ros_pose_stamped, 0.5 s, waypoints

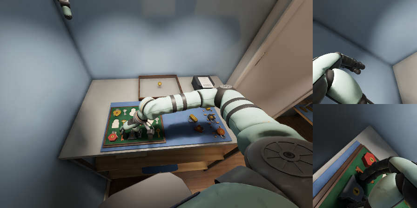R 387 -30 40, -4 0 -100, 34 94 -1, 47, tips 13 11 104, 20 68 105, 6 73 106. L 480 27 515, 13 15 -98, -98 -10 -15, 81, tips 13 10 103, 18 -89 104, 3 -90 105. Base. Head -22 45. Camera 110 -32 564, 60 -27 -75, -38 -93 3
right_pose: {position: {x: 0.3871, y: -0.0300, z: 0.0396}, orientation: {x: -0.172, y: -0.985, z: 0.002, w: 0.019}}
right_gripper: {position: 0.0473}
right_thumb: {thumb_x: 0.0129, thumb_y: 0.0105, thumb_z: 0.1044}
right_index: {index_x: 0.0201, index_y: 0.0680, index_z: 0.1052}
right_middle: {middle_x: 0.0057, middle_y: 0.0729, middle_z: 0.1062}
left_pose: {position: {x: 0.4795, y: 0.0269, z: 0.5150}, orientation: {x: -0.743, y: 0.662, z: 0.000, w: 0.098}}
left_gripper: {position: 0.0806}
left_thumb: {thumb_x: 0.0127, thumb_y: 0.0103, thumb_z: 0.1033}
left_index: {index_x: 0.0178, index_y: -0.0890, index_z: 0.1043}
left_middle: {middle_x: 0.0034, middle_y: -0.0895, middle_z: 0.1052}
base: {forward: 0.0000, left: 0.0000, turn_left: 0.000}
head: {pan: -0.388, tilt: 0.780}

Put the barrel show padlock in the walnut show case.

right_pose: {position: {x: 0.3832, y: -0.0817, z: 0.0751}, orientation: {x: -0.020, y: -1.000, z: 0.004, w: 0.016}}
right_gripper: {position: 0.0658}
right_thumb: {thumb_x: 0.0130, thumb_y: 0.0000, thumb_z: 0.1041}
right_index: {index_x: 0.0203, index_y: 0.0784, index_z: 0.1053}
right_middle: {middle_x: 0.0057, middle_y: 0.0794, middle_z: 0.1049}
left_pose: {position: {x: 0.4792, y: 0.0265, z: 0.5153}, orientation: {x: -0.743, y: 0.662, z: -0.001, w: 0.098}}
head: {pan: -0.382, tilt: 0.781}
